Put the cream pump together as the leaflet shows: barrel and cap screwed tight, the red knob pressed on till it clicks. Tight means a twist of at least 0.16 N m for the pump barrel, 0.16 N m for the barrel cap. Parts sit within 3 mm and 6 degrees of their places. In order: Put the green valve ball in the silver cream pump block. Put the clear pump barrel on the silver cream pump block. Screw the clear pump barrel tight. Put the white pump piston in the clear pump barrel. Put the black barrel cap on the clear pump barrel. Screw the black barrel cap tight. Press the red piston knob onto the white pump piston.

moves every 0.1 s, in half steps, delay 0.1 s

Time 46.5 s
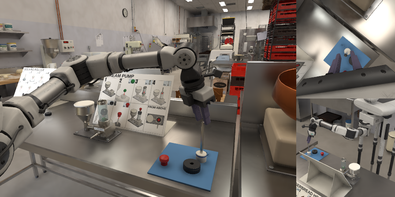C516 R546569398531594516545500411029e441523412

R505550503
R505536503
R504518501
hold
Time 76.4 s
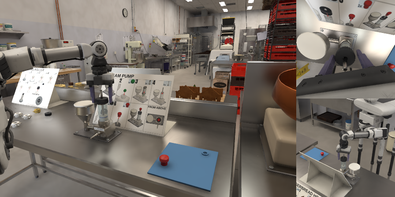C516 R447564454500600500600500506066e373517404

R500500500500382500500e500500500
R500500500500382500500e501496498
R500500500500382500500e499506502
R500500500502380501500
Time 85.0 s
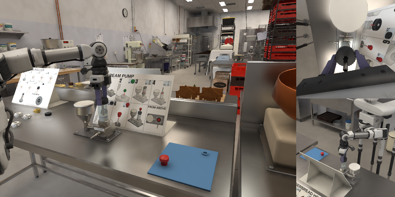C516 R447565454500600500515500599055e372518404

R500500500500546500500
R500500500500588500500
R500500500500614500500
R500500500500618500500
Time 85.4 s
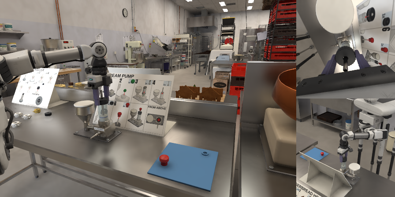C516 R447565454500600500552500585055e372520405

R500500500500618500500e500536514
R502500501500618500500
R502500501500618500500
R502500501498618499500e503496500
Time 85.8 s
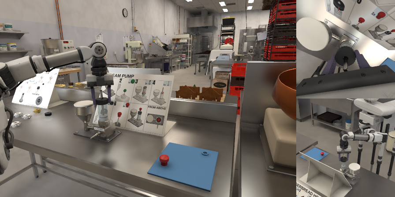C516 R447565454500600500598500519055e372526407

R502500501498620499500
R502500501500620500500e503500502
R503500502500618500500e503494500
R503500502500618500500
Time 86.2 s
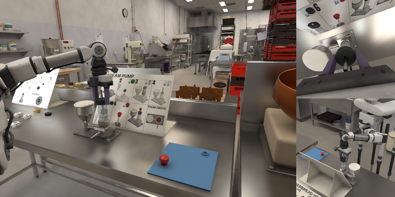C516 R447565454500600500580500440055e372527407

R503500502500618500500e503504502
R504500501500620500500e503494500
R504500501500620500500
R504500501498620499500e503502502
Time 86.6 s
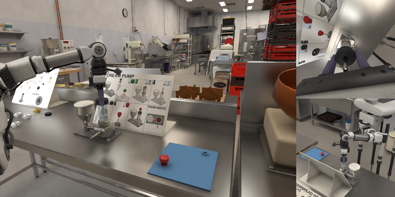C516 R447565454500600500511500401055e372527407

R504500501498618499500e503494500
R504500498500616500500
R504500498500602500500
R504500498497584500500e504510505
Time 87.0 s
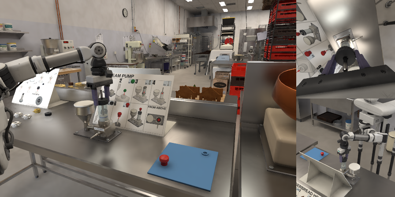C516 R447565455500600500435500424055e372527407

R504500498497566500500e504486498
R504500498499552502500
R503500500500534500500e502486497
R503500500500518500504
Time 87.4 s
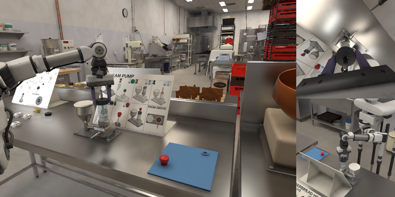C516 R447565454500600500410500456056e372526407

hold
hold
hold
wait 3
R502500501500504500514
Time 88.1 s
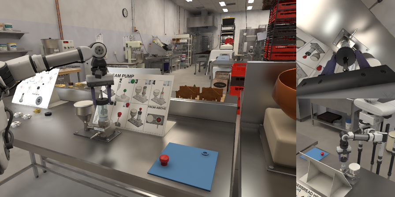C516 R447565454500600500409500458056e372525407

R502500501500504500513
hold
hold
hold
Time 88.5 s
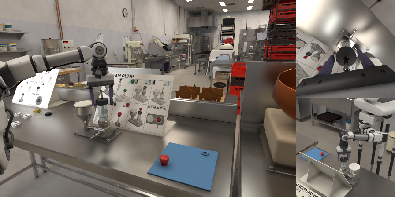C516 R447565454500600500409500459070e372525407

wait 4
R500484500
R502466497500498500500
R517448483501492498500
R532444469505484496494
